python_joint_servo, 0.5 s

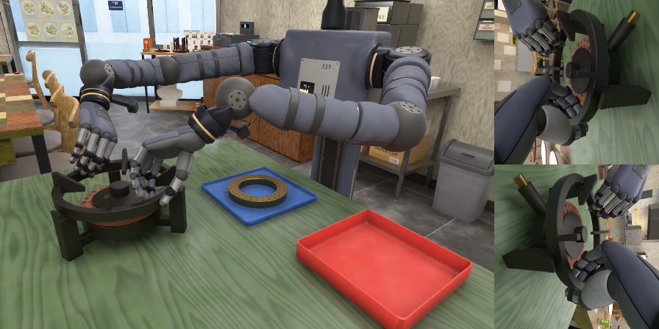R joints 80 39 -73 66 101 -51 -79, 731 -211 903, 57 -5 -82, 9 100 0, 17, tips 15 31 125, 21 63 125, 4 63 125, -12 63 122, -28 64 109. L joints 77 16 -69 70 63 -53 -37, 717 0 904, 56 13 -82, -22 98 0, 16, tips 15 -32 125, 21 -63 125, 4 -62 126, -12 -62 122, -28 -65 109. Torso joints 586. Camera 1037 434 1194, -74 -55 -40, -61 80 2
right.servo_j([1.390, 0.686, -1.280, 1.151, 1.758, -0.892, -1.373])
right.gripper.move(0.017)
right.move_thumb(0.015, 0.031, 0.125)
right.move_index(0.021, 0.063, 0.125)
right.move_middle(0.004, 0.063, 0.125)
right.move_ring(-0.012, 0.063, 0.122)
right.move_little(-0.028, 0.064, 0.109)
left.servo_j([1.336, 0.288, -1.206, 1.226, 1.097, -0.921, -0.654])
left.gripper.move(0.016)
left.move_thumb(0.015, -0.032, 0.125)
left.move_index(0.021, -0.063, 0.125)
left.move_middle(0.004, -0.062, 0.126)
left.move_ring(-0.012, -0.062, 0.122)
left.move_little(-0.028, -0.065, 0.109)
torso.move(0.586)

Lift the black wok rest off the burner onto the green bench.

right.servo_j([1.386, 0.687, -1.279, 1.151, 1.758, -0.890, -1.376])
right.gripper.move(0.000)
right.move_thumb(0.017, 0.052, 0.117)
right.move_index(0.020, 0.054, 0.122)
right.move_middle(0.004, 0.057, 0.123)
right.move_ring(-0.012, 0.058, 0.122)
right.move_little(-0.028, 0.060, 0.109)
left.servo_j([1.333, 0.287, -1.206, 1.223, 1.097, -0.918, -0.657])
left.gripper.move(0.000)
left.move_thumb(0.018, -0.056, 0.115)
left.move_index(0.020, -0.050, 0.121)
left.move_middle(0.004, -0.055, 0.123)
left.move_ring(-0.012, -0.057, 0.122)
left.move_little(-0.028, -0.060, 0.109)
